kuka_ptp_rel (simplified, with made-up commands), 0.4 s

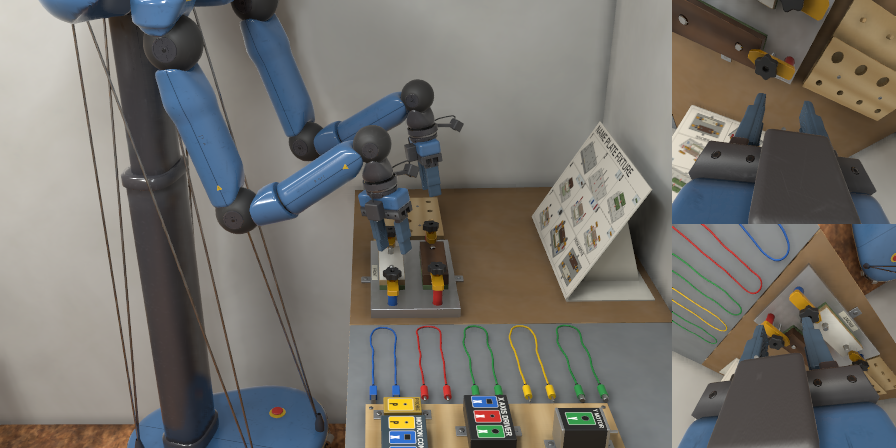R joints -8 10 115 0 -114 119, 498 -161 169, 19 2 -98, -91 37 -17, 47. L joints -9 14 110 0 -114 -144, 520 147 169, 16 -3 -99, -45 89 -10, 47. Torso joints 773. Base. Camera 830 -1653 964, -26 86 -44, 96 28 -3

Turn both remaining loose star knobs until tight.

END
